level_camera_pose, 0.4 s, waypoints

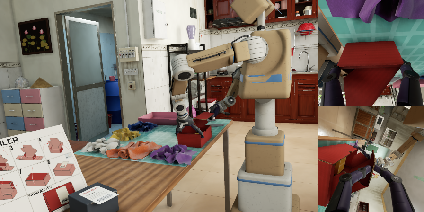R 289 335 1656, -44 0 -90, 28 -95 -14, 4, tips 0 -7 144, 0 13 148. L 142 424 1521, 23 85 47, -90 0 44, 126, tips 0 72 146, 0 -74 145. Base. Camera 1287, -1 16 99, 100 7 0
R572584664456500410528405486004t500500500i500500500 L535606630523585547410500544126t500500500i500500500 B500500500

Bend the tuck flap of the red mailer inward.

R575579672457508410529407477058t500472501i500525498 L536607630524585547411500545115t500472507i500548506
